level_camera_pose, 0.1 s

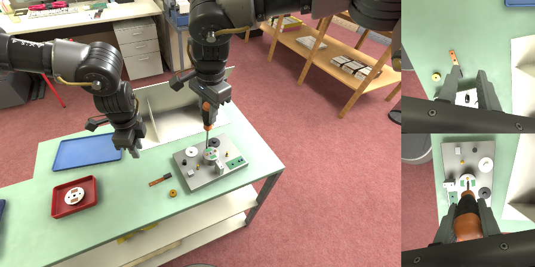R 21 383 400, 0 100 0, -62 0 78, 29. L -200 496 361, 0 100 0, 3 0 100, 26. Base. Camera 648, 0 76 66, 100 0 0
R505596350500600500438500578029 L450624340500600500503500600026 B500500500

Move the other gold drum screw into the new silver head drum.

R505596350500600500438500579000
